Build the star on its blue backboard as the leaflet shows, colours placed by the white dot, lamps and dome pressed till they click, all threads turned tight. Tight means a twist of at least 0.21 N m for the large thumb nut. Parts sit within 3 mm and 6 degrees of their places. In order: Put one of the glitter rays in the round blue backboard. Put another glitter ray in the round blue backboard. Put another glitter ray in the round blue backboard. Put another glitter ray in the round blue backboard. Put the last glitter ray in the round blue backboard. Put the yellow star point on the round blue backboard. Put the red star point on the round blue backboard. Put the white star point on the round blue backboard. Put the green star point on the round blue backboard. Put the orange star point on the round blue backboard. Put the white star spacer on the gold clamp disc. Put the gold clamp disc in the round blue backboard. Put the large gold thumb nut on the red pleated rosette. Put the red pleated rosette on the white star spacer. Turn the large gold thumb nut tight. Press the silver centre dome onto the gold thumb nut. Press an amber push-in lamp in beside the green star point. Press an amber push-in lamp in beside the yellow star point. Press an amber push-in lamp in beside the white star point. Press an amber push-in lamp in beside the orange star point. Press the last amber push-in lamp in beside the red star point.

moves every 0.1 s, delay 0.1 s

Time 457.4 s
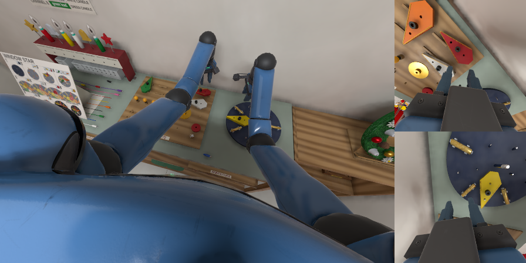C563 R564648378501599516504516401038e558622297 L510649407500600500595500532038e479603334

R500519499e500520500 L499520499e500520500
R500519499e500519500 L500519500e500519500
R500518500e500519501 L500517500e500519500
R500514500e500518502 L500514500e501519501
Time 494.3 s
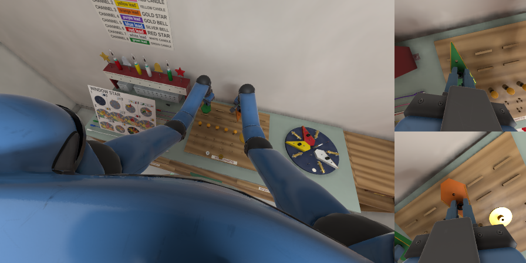C563 R570688384516597519578500437016e556627293 L516687397516597518579499438016e474630314

R510487456493485501500 L512488449492483503500
R510490455492484502500 L512489447492482503500
R511492455492484502500 L512490448493482503500
R511492455493484502500 L511491449493483503500
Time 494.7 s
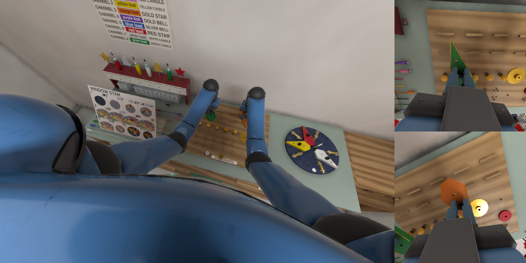C563 R574682366510599513590496456016e558637281 L521681376509599511592496460016e474637303

R510492457494485503500 L511492452493484503500
R508492460494486503500 L510492456494485503500
R507494469495489502500 L508493466496488502500
R506495478498492501500 L506494477498492501500
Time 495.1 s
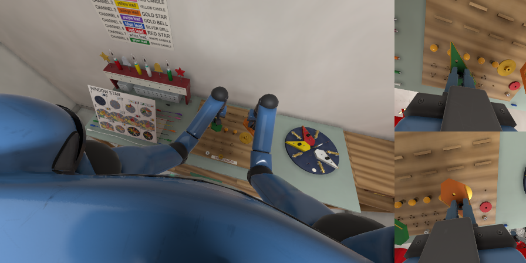C563 R578678348504600506597497478016e560643269 L525677355503600504599498484016e476641294

R505493481502492500500 L504495484500495499500
R505490482505492499500 L504495489502494497500
R504491485505494499500 L502497494501487498500
R503493489504494499500 L501499497500479499500
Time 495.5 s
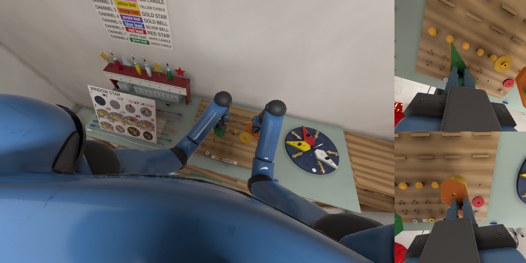C563 R581674338503599510600498491016e560647259 L527674347504600504600496497016e475643289

R502497494502487498500 L501499500499468498500
R501500499499477497500 L500500501498458498500
R500500501498464495500 L500500501498454498500
R500500501498454494500 L500500500499453498500
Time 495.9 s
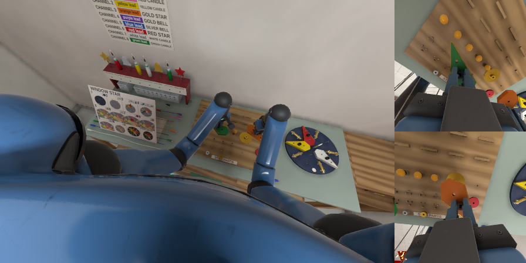C563 R582673336504599513599495512016e560647258 L528674347504600504591495541016e475643289

R500500500498450494500 L500499499499453498500
R500499499499449494500 L500499499498453497500
R500499499499449493500 L500499500498453497500
R500500500498451493500 L500500500499453498500
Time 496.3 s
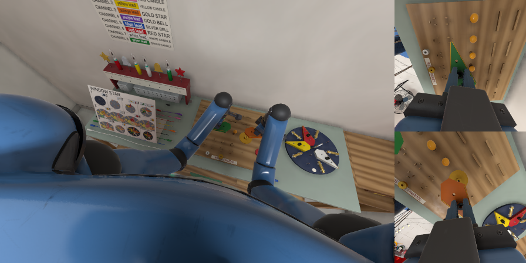C563 R582673336503599513565488575016e560647258 L528674347504600504541494591016e475643289

R499500500498460495500 L500500500499453498500
R499499500499471496500 L500500500498455498500
R500499500500484498500 L500499500498463498500
L500499500499474499500
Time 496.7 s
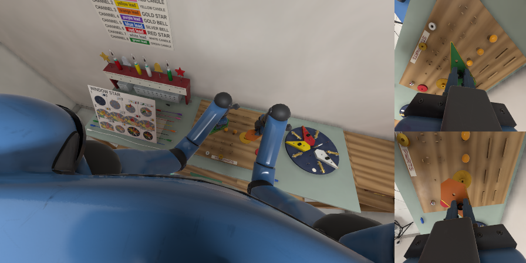C563 R581673335504599513506487599016e560647258 L528674347504600504465497594016e475643289

L500500499500486500500
L500500499
hold
hold
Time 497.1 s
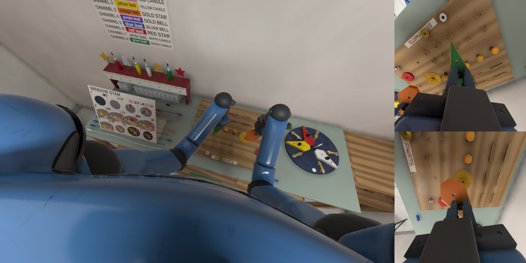C563 R582673336503599513504487599016e560647258 L528674347503600505449498586016e475643289

hold
hold
L499499500
hold
hold
L500500500
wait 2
B500497500
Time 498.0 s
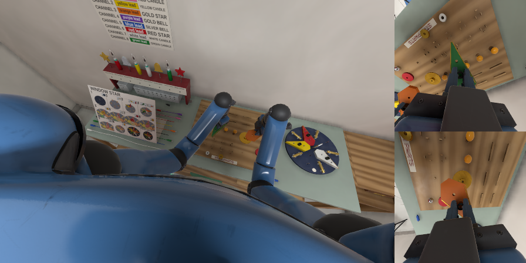C563 R582673336503599513504487599016e560647258 L527674347503600505449498586016e475643289

B500492500
B500486500
B500481500
B500476500
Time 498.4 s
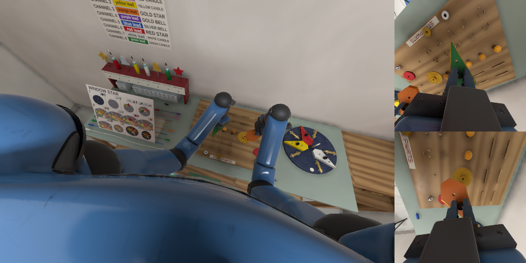C563 R582673335504599513504487599016e560647258 L528674347504600505449498586016e475643289

B500471499
B500466499
B500462500
B500457500
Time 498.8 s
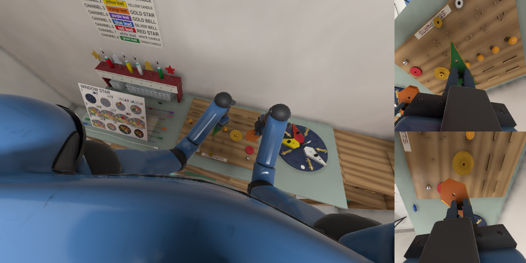C563 R582673336504599513504487599016e558647258 L528674347504600505449498586016e473643289

B501453500
B501450500
B500447500
B500444499
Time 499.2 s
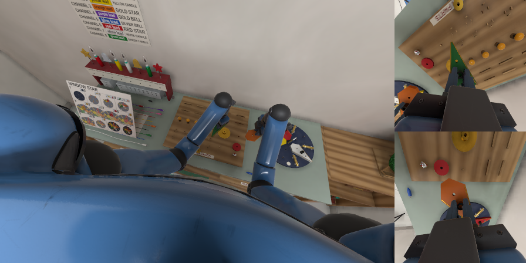C563 R582673336504599513504487599016e557647258 L527674347503600505449498586016e472643290

B500443499
B500441500
B500440500
B500439499
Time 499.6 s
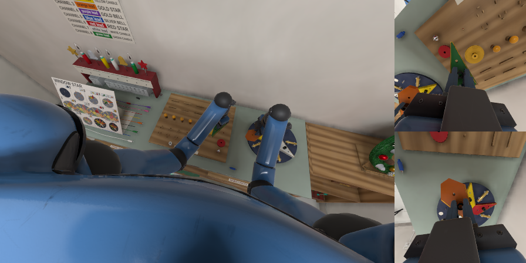C563 R582673336503599513504487599016e560647258 L528674347503600505449498586016e475643289

B500439499
B501439500
B501440500
B500442500
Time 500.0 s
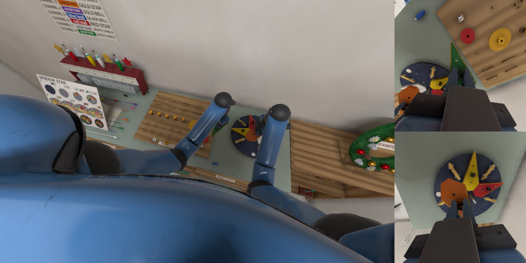C563 R581673336503599513504487599016e557647259 L527674347503600505449498586016e471643290

B500444500
B500446499
B500449499
B500453500
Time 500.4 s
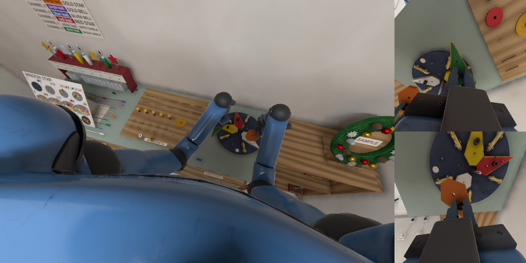C563 R581673336503599513504487599016e557647259 L527674347503600505449498586016e472643290

B500456500
B500460500
B500464500
B500469500
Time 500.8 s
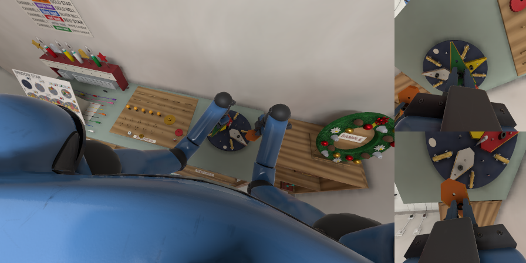C563 R581673336503599513504487599016e558647258 L527674347503600505449498586016e472643290

B500474499
B500479499
B500484500
B501490500
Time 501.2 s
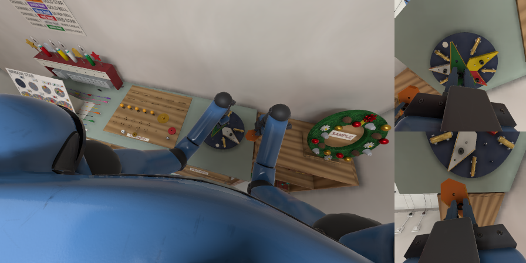C563 R581673336503599513504487599016e559647258 L527674347503600505449497586016e473643289

hold
hold
hold
hold
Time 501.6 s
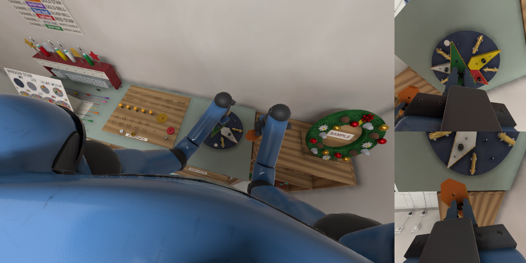C563 R581673335503599513504487599016e560647258 L527674347503600505449498586016e475643289

hold
hold
hold
hold
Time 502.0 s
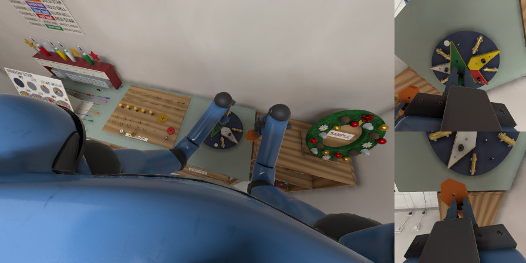C563 R581673336503599513504487599016e560647258 L527674347503600505449498586016e474643289

hold
R497500505499500500500 L500494500502500498500
R496501510498500501500 L500488501504500497500
R494502518496500501500 L501480502506500495500
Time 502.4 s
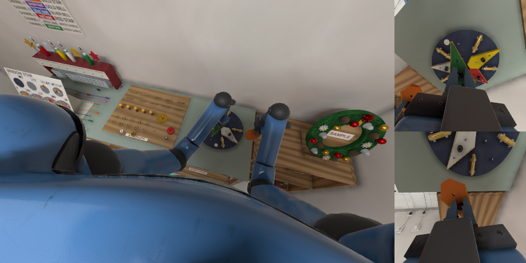C563 R581673338503599511504489599016e560646260 L528671347506600508449496586016e474643288

R492504524495499501500 L501475502508499494500
R492503521496499501500 L500479502507499496500
R494501513497500501500 L499485502505499498500
R497500506 L499491501504499499500
